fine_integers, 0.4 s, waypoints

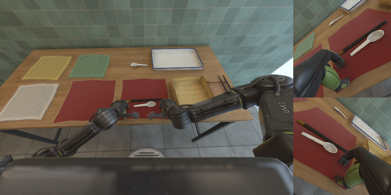R 353 -91 20, 5 6 -100, 100 3 5, 36, tips 15 22 125, 24 73 125, 7 72 126, -10 40 66, -21 39 60. L 347 118 19, 3 -7 -100, -100 -3 -3, 36, tips 15 -22 124, 24 -72 125, 7 -72 125, -10 -40 66, -22 -39 60. Base. Head 0 57. Camera 91 0 576, 54 0 -84, 0 -100 0
35252,-9144,1989,-21819,-22420,-1209,3561,1455,2171,12451,2391,7255,12533,652,7208,12552,-984,3995,6612,-2114,3875,5990,34678,11801,1936,22267,-21714,1125,3555,1515,-2169,12411,2366,-7242,12524,654,-7206,12512,-998,-3991,6627,-2155,-3917,5979,0,0,0,-16,9987

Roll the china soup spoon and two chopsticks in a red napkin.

35223,-9139,1804,-21812,-22422,-1217,3600,1468,2154,12453,2388,7261,12531,648,7281,12549,-988,3995,6592,-2086,3917,5965,34659,11782,1619,22267,-21713,1133,3560,1515,-2164,12431,2376,-7273,12533,651,-7186,12537,-939,-4000,6641,-2134,-3924,5979,2,-1,1,-23,9986
